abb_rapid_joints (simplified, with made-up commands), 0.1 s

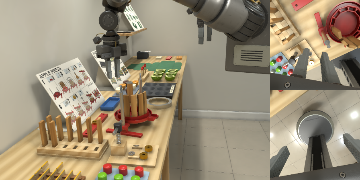R joints 129 9 -85 139 -64 33 -131, 281 -60 365, 0 0 -100, 0 -100 0, 110. L joints 125 39 -130 104 -68 21 -54, 519 342 272, 0 0 -100, -41 -91 0, 24. Torso joints 738. Base. Camera -88 1142 511, 51 -81 -29, -85 -53 -5
T_ROB_R: MoveAbsJ [129.5,9.0,-84.9,139.0,-64.4,32.6,-130.6], v10, fine, tool0;
T_ROB_R: g_MoveTo 110.0;
T_ROB_L: MoveAbsJ [124.9,39.5,-130.1,104.3,-67.7,21.3,-54.4], v10, fine, tool0;
T_ROB_L: g_MoveTo 23.9;
Set_torso [738.4];
Set_base [0.0,0.0,0.0];

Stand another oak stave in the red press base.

T_ROB_R: MoveAbsJ [129.3,8.8,-85.0,139.0,-64.4,32.3,-130.5], v10, fine, tool0;
T_ROB_L: MoveAbsJ [124.8,44.1,-131.6,101.7,-69.4,20.5,-80.3], v300, fine, tool0;
Set_torso [740.0];
